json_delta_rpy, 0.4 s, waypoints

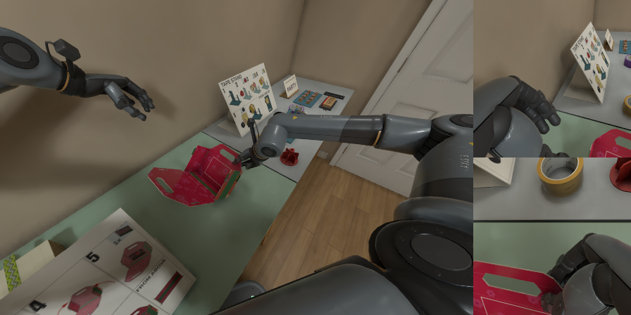R 532 -139 101, 29 73 -62, 36 -68 -64, 0, tips 17 42 121, 24 56 124, 6 55 123, -14 43 56. L 590 115 338, -11 -50 -86, -97 24 -1, 34, tips 17 -21 123, 26 -72 125, 6 -72 124, -13 -40 67. Base. Head -16 46. Camera 128 -23 566, 67 -19 -72, -28 -96 0

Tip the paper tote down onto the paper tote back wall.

{"right": {"position": {"x": -32.9, "y": -20.9, "z": -23.7}, "rotation": {"roll": 4.8, "pitch": 7.5, "yaw": -17.7}, "thumb": {"thumb_x": 1.0, "thumb_y": 9.1, "thumb_z": -3.0}, "index": {"index_x": 0.0, "index_y": -5.9, "index_z": -2.0}, "middle": {"middle_x": 0.0, "middle_y": -5.0, "middle_z": -2.0}, "ring": {"ring_x": 0.2, "ring_y": 0.1, "ring_z": 0.0}}, "left": {"position": {"x": -0.2, "y": 0.3, "z": -0.2}, "thumb": {"thumb_x": 0.1, "thumb_y": 0.3, "thumb_z": 0.0}, "index": {"index_x": 0.5, "index_y": -0.2, "index_z": 0.1}, "middle": {"middle_x": 0.0, "middle_y": 0.3, "middle_z": 0.2}, "ring": {"ring_x": -0.2, "ring_y": 0.2, "ring_z": -0.5}}}
